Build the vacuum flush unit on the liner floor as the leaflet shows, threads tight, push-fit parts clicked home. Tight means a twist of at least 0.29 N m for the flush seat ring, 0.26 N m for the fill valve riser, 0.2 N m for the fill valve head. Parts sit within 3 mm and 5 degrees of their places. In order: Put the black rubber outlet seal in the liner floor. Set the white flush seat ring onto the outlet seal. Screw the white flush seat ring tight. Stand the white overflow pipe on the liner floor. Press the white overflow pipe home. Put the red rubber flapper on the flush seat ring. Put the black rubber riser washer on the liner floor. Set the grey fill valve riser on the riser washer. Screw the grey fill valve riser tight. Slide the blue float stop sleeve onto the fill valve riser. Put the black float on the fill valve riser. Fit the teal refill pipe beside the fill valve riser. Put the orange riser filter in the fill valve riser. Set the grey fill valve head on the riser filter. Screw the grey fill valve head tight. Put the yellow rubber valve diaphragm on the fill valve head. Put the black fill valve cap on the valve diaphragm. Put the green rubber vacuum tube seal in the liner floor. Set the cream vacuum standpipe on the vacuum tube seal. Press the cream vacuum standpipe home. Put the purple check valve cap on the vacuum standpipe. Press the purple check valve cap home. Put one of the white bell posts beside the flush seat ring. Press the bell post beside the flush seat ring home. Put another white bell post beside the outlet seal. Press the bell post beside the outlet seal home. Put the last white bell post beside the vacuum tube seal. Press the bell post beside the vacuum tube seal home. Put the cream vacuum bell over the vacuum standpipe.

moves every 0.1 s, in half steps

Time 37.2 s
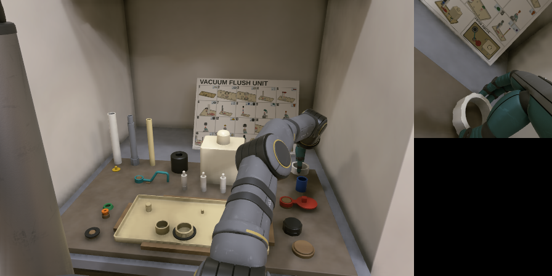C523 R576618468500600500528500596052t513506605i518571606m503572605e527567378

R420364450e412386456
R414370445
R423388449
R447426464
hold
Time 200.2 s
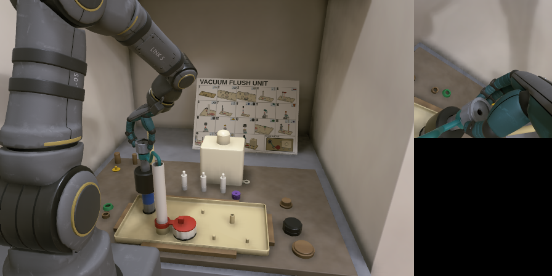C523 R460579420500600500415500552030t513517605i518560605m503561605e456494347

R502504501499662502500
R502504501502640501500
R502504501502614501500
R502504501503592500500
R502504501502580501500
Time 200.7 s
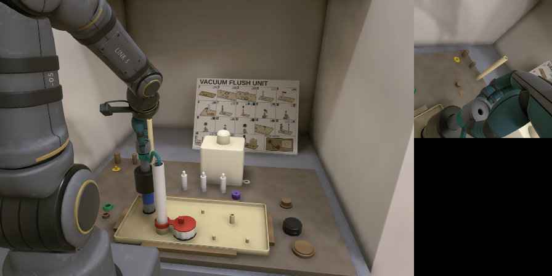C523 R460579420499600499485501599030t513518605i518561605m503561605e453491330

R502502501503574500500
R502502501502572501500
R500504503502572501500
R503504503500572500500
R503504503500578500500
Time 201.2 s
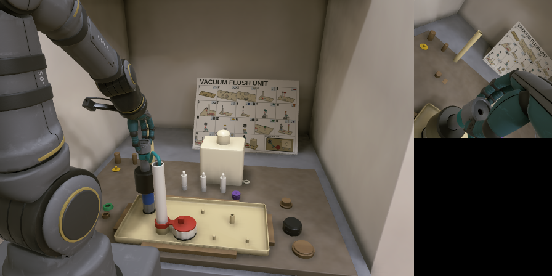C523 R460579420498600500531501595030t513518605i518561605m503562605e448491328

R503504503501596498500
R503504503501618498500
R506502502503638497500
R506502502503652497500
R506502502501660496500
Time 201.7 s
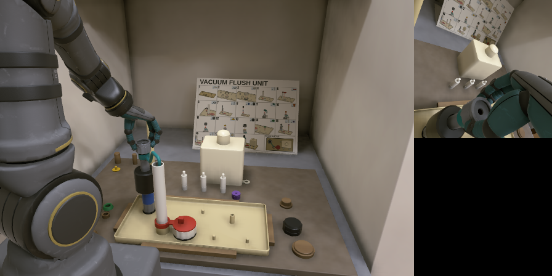C523 R460579421498600500586501550030t513518605i518561605m503562605e451492338

R506502502500664497500e555550641
R506504499500664497500
R504504498497662497500
R503504497497626497500
R503504497497580497500
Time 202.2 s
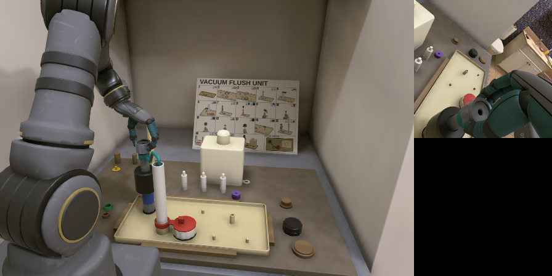C523 R460579421499600501588501453030t512518605i518560605m503561605e459501362

hold
hold
hold
hold
R502502501499500502500t501514497i499492498m501496499
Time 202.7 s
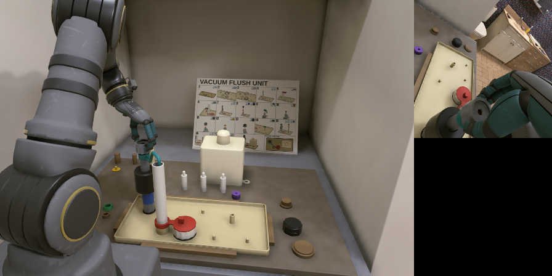C523 R460579421501600501579500439030t513518605i518560605m503561605e459503364

R500502503499490502500t500506499i500497500m500498500
R500502503499450502500t500499500i500501500m500501500
R499504504499406502500t500499500i500501500e493466445
R497502503500368500500t500498500i500501500m500502500
R497500503500348500500t500498500i500502500m500502500
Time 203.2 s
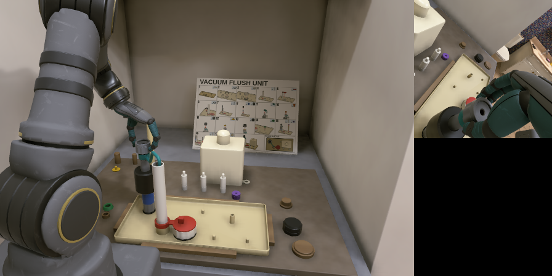C523 R460579421499600501598501480035t513515605i518563605m503564605e459500359

R497498500501340498500t500495500i500504500m500504500
R497500497500338497500m500504500
R498500496500342497500m500502500
R497502495498346499500
R498500496500366500500i500501500
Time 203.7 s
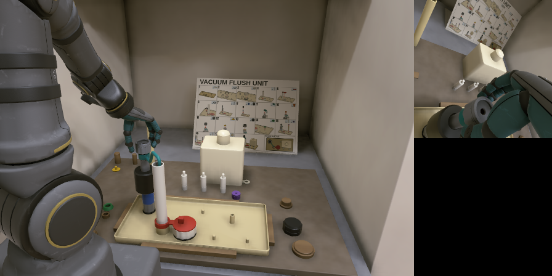C523 R459580420499600498569502573043t513511605i518566605m503567605e450492335

R500498500503390500500
R502494504506410499500
R503494505506420499500
R503496503503424500500t500501500
R504498501503426500500
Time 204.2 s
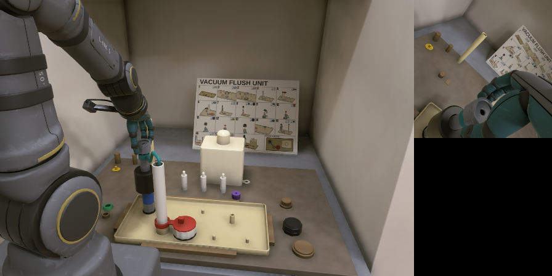C523 R459579420499600499517501599043t513511605i518567605m503567605e449491328

R503500503501426498500
R503500503503426500500
R502498504503422500500
R502498501503402500500
R500498503503376500500
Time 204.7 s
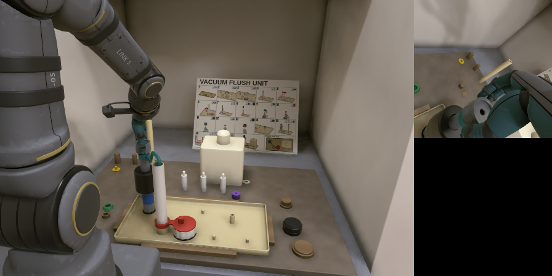C523 R459580420500600498466501594043t513512605i518567605m503567605e453491332

R502498501504356501500
R503498503503344503500
R504498501503338503500
R504500498500336503500
R505500497500336503500
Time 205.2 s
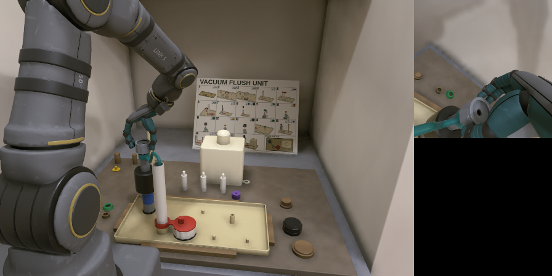C523 R460579420501600501402501521043t513512605i518567605m503567605e458496352

R505500497499342502500t500502500i500498500m500497500
R504500498499382502500t500508500i500492500m500492500
Rt499512500i500488500m500488500
Rt500505499i500497499m500498499
R501500498500498500500t500509498i499496499m500500499
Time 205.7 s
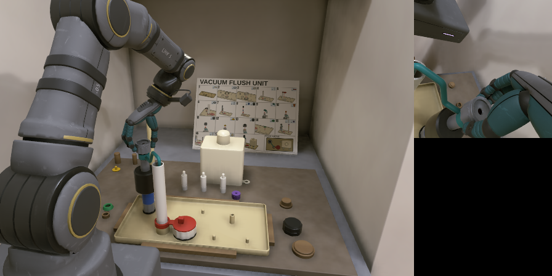C523 R460579420500600500408500461033t513516605i518562605m503561605e460504364

R500500500500542500500t500516496i499492498m501498498
R500498500500590500500
R497498500500628500500t501517496i500489498m500494499
R497498500500650500500
R497498500499658502500
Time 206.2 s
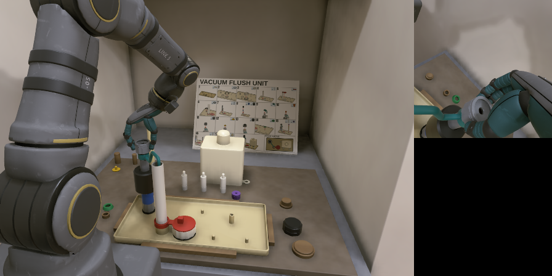C523 R460580420501600500402501522031t512517604i519561605m503561605e459498356

R499498502500662503500
R499500502500662503500
R499500502500660500500
R502500501500640500500
R502498501500612500500
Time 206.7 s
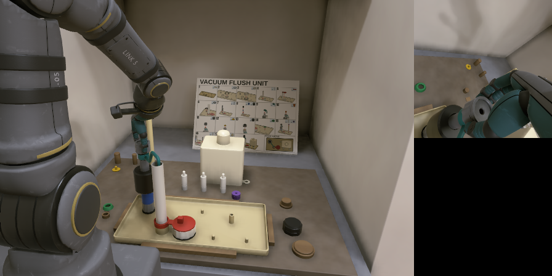C523 R459580420500600499467501594030t511518604i519561605m503561605e453492335

R502498501503590500500t504517496
R500498503503576500500
R500498503503572500500
R499498504502570501500
R499498504502570501500
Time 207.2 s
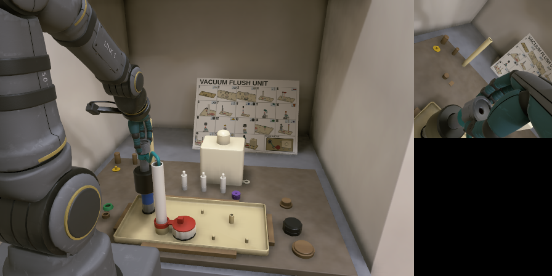C523 R460580420500600499516501599030t513518604i519561605m503561605e450491328

R501500506500572500500
R501500506500572500500
R502500504500588500500
R503498505501610498500
R505498507501634498500
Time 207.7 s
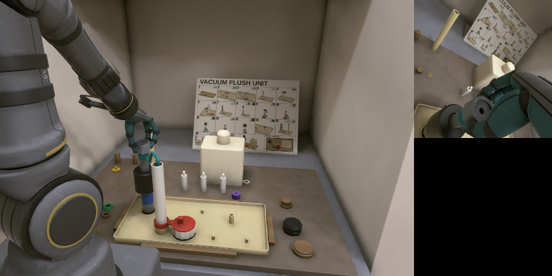C523 R459580420499600499558502581030t512518604i519561605m503561605e448491332

R505498507503650497500
R505498507503658497500t504516496i498489497
R505498504500662497500
R504498501498664499500
R504500498497664497500
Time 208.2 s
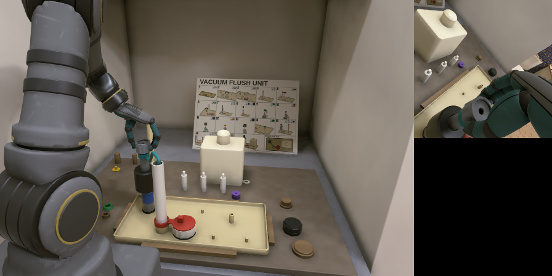C523 R460580421498600501599502486031t513517604i517561605m503560605e457497353

R503500497496640499500
R503500497496594499500
hold
R501498498497522500500
hold
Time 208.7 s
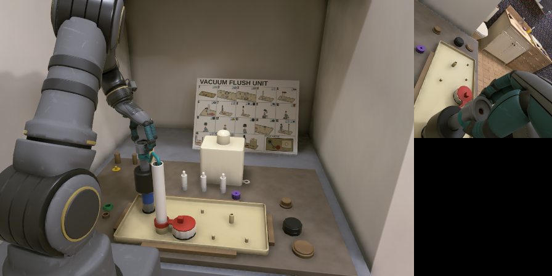C523 R460580421500600501580501440030t513517604i517561605m503560605e459504365

R503498500
hold
Rt501509498i500495499m501497499
R502498501500496500500t499500500i500500501m500500501
R502498501500470500500t500499500i500501500m500501500
R500498503500426500500t500499500i500501500m500502500e497472459
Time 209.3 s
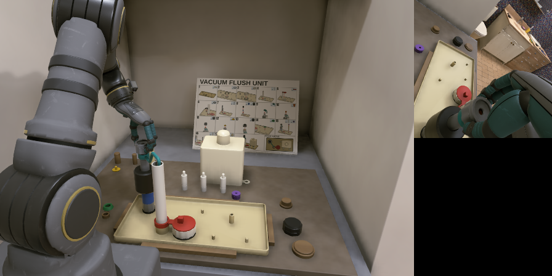C523 R460580421500600500579500439033t513516605i517562606m503561606e459504365

R500498503500384500500t500498500i500502500m500502500
R499498502500356500500t500497500i500503500m500503500
R497498500500344500500t500496500i500504500m500505500
R497498497498340499500
R498500496498342499500m501502500
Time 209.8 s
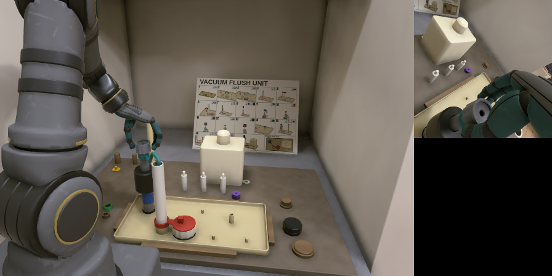C523 R460580422499600500598501521042t513512605i517566605m502567606e455494348

R498500496498346499500
R498500496500358500500
R498498499503380500500
R502496501504402501500
R502494504506418499500
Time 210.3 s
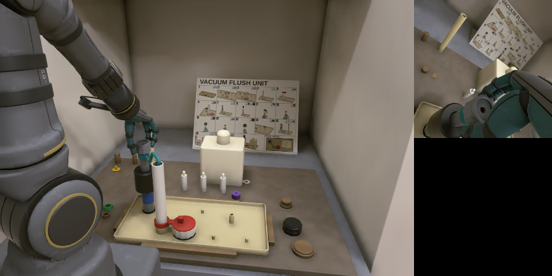C523 R459580420499600498551503586043t513511605i517567605m503567606e448491330

R502496504503426500500
R503498503503428500500
R503498503501428498500
R503498503503426500500
R502498501503426500500
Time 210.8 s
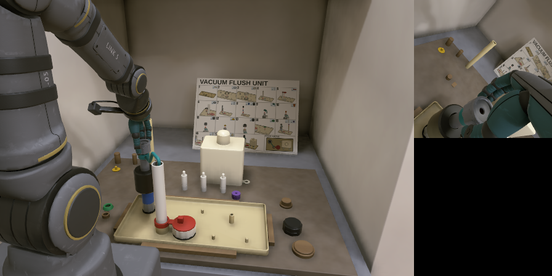C523 R459580420500600498501502600043t513511605i517567605m503567606e451491330

R502498501502416501500
R500498503502394501500
R500496503503370503500
R503496503503350503500
R504498501503342503500
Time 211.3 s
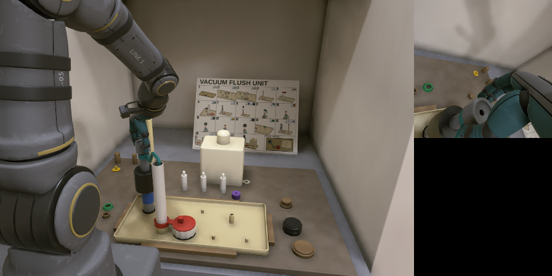C523 R459580420500600498437502578043t513511605i517567605m503567606e455492340

R506498499503338503500
R504500498500338503500
R504500498500338503500
R504500498500352503500t500505500i500496500m500495500
R504500498499396502500t500510500i500490500m500490500
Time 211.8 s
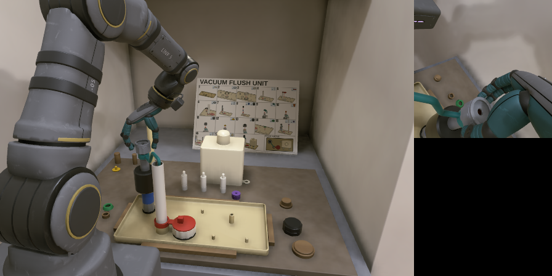C523 R460579420501600500401501485041t513512605i517566605m503566606e460501360

R503498500499442502500t500502500i500498500m500498500
Rt500507499i500497499m500498499
R501500498500508500500t500512497i500493498m500497498
R500500500500556500500t500517496i500489498m500495498
R498498499500602500500i500490498
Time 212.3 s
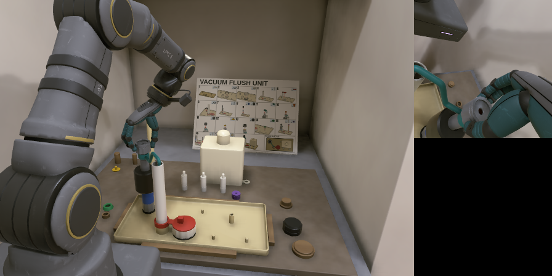C523 R460580420500600500406500467031t513517604i518562605m503562605e461503364

R497498500500638500500i500489498m500494499
R497498500500654500500t501516497
R499498502500660500500i499490498
R499498502500662500500t502517496
R500500503500662500500
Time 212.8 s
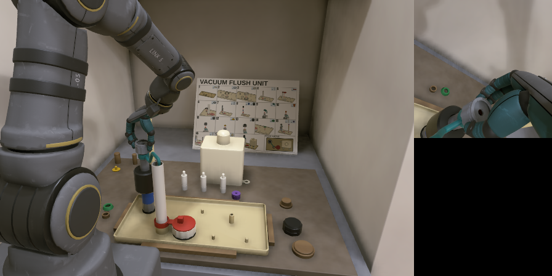C523 R459580420501600499412501548031t512517605i518560605m503561605e457494346

R502500501500656500500
R502500501502632501500
R502498501503606500500
R502498501503584500500
R502498504501574498500
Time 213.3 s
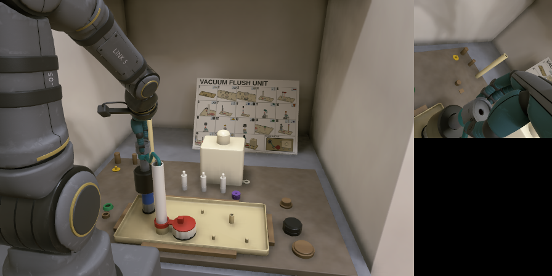C523 R459580420500600499488501599031t512518604i518561605m503561605e452491331

R502498504503572500500
R501498506502570501500
R501498506502572501500
R502500504502572501500
R502500504501576498500
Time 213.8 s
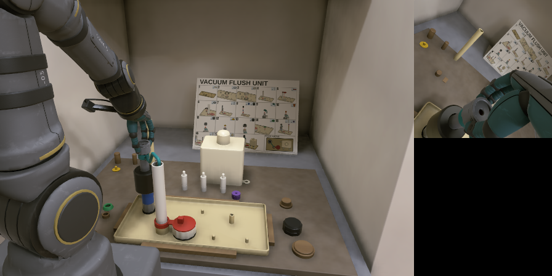C523 R459580421499600499528502596031t512518604i518561605m503561605e448491329

R502500504501596498500
R503498505501620498500t504516496
R505498507501642498500
R506498505503656497500
R506498505501662496500
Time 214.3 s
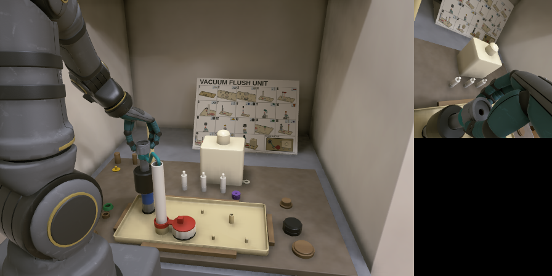C523 R460580421498600499588502548031t513518604i518561605m503561605e453492340

R506498502500664497500
R504500498498664496500
R504500498497660497500
R503500497497622497500
R501500498496576499500
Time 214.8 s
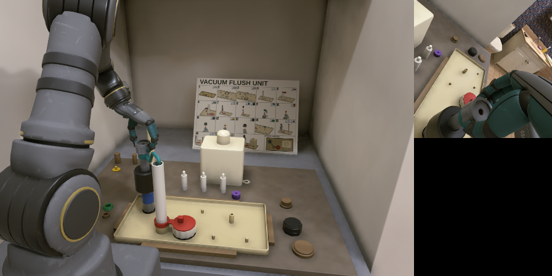C523 R460580421499600501587501451031t513518604i518561605m503561605e459502363

hold
R501498498
hold
hold
hold
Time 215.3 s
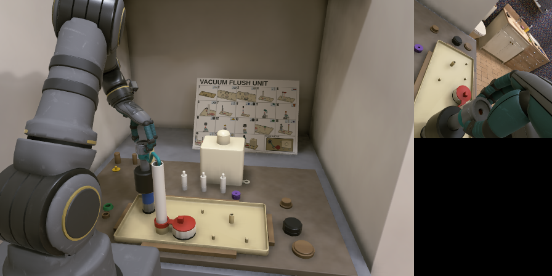C523 R460580421500600500579500438031t513518604i518561605m503561605e459504366

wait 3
R503498500
hold
hold
R503498500501498498500t501509498i499494499m501497499
R503496500501488498500t500501500i500499500m500499500
R502496501501450498500t500499500i500501500m500501500e500480472
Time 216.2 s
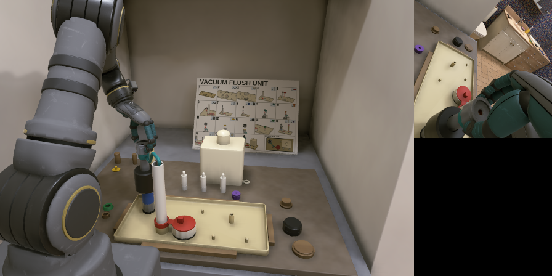C523 R460580421500600500580500441033t513516604i518561605m503561606e459504365

R500498503500406500500t500499500i500502500m500502500
R499498502500368500500t500499500i500503500m500503500
R497498500500348500500t500498500i500503500m500503500
R497498497500340500500t500496500i500504500m500504500
R497500497498340499500t499496500
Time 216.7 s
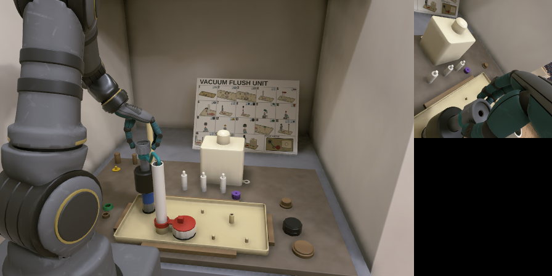C523 R460579422499600500598501521040t514513605i518566605m503566606e456495350

R498500496498342499500t499498500
R498502496498346499500
R500498497501366498500
R500496500503390500500
R500494503506412499500
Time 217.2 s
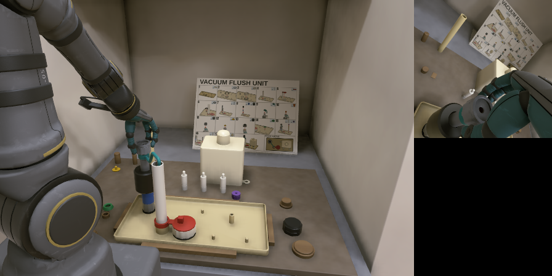C523 R459580420499600498546502589043t513511605i518567605m503567606e448491331

R502496504503422500500
R503498503503428500500
R503498503501428498500
R503498503501428498500
R503498503501426498500
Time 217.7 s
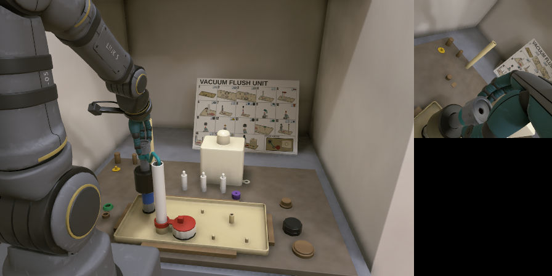C523 R460580420500600499500501600043t513511605i518567605m503567606e451491329

R502498501503426500500
R502498501502408501500
R500498503502382501500
R500498503502358501500
R503498503503344503500
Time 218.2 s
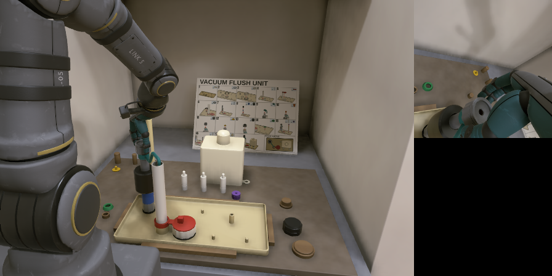C523 R459580420501600499437502578043t513511605i518567605m503567606e454492338

R504498501503340503500
R506498499500338503500
R504500498500338503500
R504500498499338502500t500502500i500499500m501498500
R504500498499372502500t500507500i500493500m501493500
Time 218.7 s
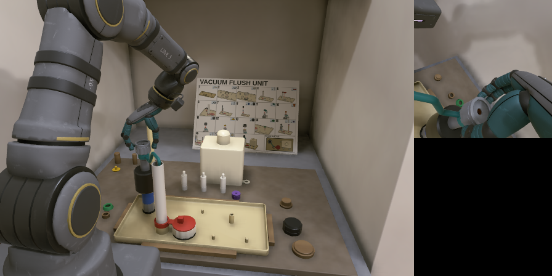C523 R460580421501600501401501485041t513512605i518566605m503566606e459500359

Rt500512500i500488500m500488500
Rt500504500i500498500m500498500
R501500498499490502500t500508498i500495498m500499498
R501500498500532500500t501515496i500492497m500497497
R500500500500580500500t501516496i500490498
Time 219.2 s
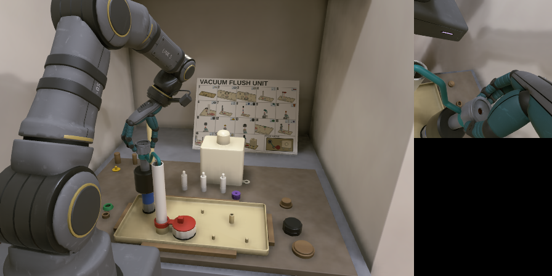C523 R460580420500600500407500463031t513517604i518562605m503562605e460503364

R498498499500622500500t501516496i499489498m500494499
R497498500500648500500
R497498500502658501500
R499498502502662501500m501495499
R500498500502662501500
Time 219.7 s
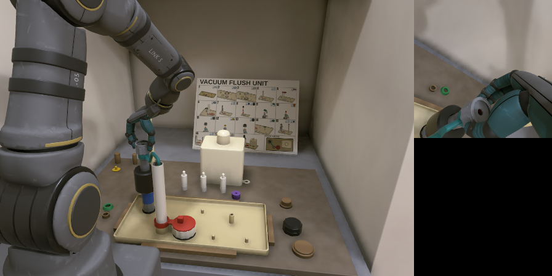C523 R460580421501600500418501557031t512517604i518561605m503561605e457495348

R502500501500662500500
R502498501500642500500
R502498501502616501500
R502498501503592500500
R502498504503578500500
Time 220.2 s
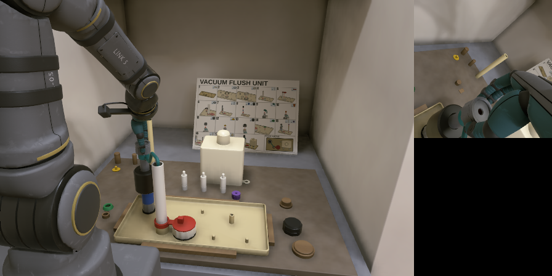C523 R460580420501600499487501599031t512518604i518561605m504561605e452491331

R502498504503572500500
R501498506503570500500t504516496
R501498506502570501500
R501498506502570501500
R502498504503572500500
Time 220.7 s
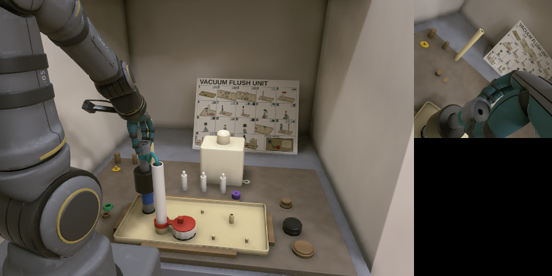C523 R459580420500600499527501596031t512517604i518561605m504561605e449491329

R502498504501584498500
R503498505501606498500
R505498507501630498500
R505498507504648498500
R506496505504658498500
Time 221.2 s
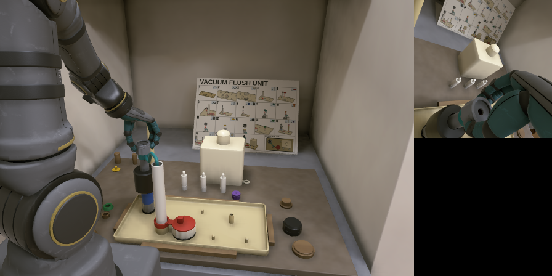C523 R460580421499600499586501550031t513517604i518561605m504561605e451492338

R505498504503664497500
R504498501500664497500
R504500498497666497500e532564628
R505500497497648497500
R503500497496604499500
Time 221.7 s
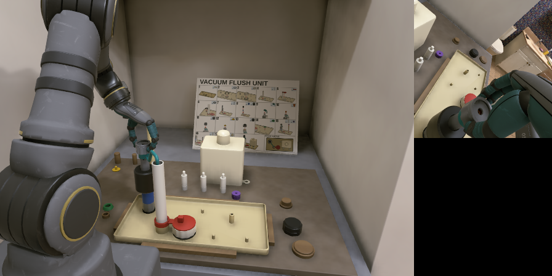C523 R460580421500600501588501453031t512517604i518561605m504561605e458501361

hold
R501498498497526500500
hold
R503498500
hold
Rt502510498i500494499m500497499
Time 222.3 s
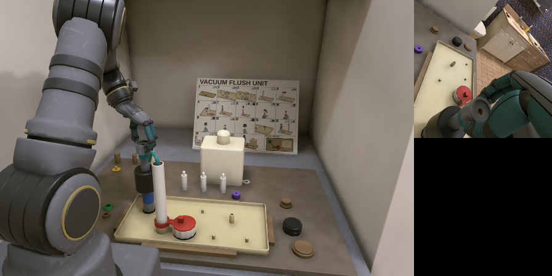C523 R460580421501600500579500438031t512517604i518561605m504561605e459504366

Rt500502500i500499500m500499500
Rt500499500i500501500m500501500
Rt501499500i500501500m500502500
R502498501499484502500t501498500i500502500m500502500
R500500500499444502500t501498500i500503500m500503500
R499500502499400502500t500496500i500503500m500503500
R498500499499370502500t500497500m500503500
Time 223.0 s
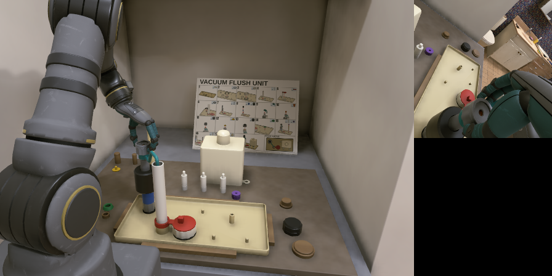C523 R460580422500600500589501455039t512513604i518565605m503565606e458502362

R498500499500354500500
R498500499500350500500i500501500
R503498490500364500500i500501500
R514492470498404499500
R527488452
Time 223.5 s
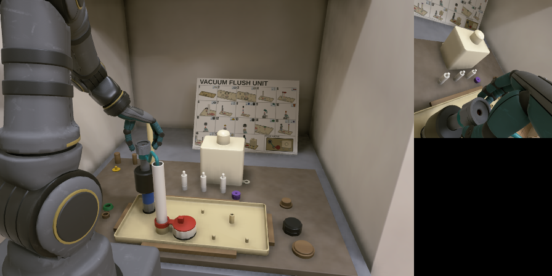C523 R461580420499600500591501541042t512511604i518567605m503567606e453492341

R538488441
R547488440
R550490440
R549490447e460504439
R539494462
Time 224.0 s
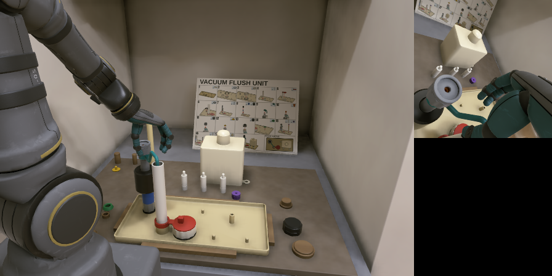C523 R468578409500600499587501550043t512511604i518567605m503567606e445491326

R531496481
R521498497500500500500
R519500505
R516500508
R514500509
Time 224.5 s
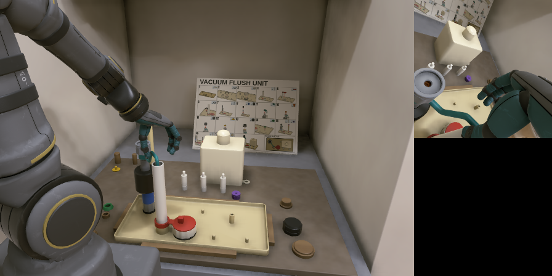C523 R473577407500600500587501550043t512511604i518567605m503567606e443491324

hold
hold
R503500503
hold
hold
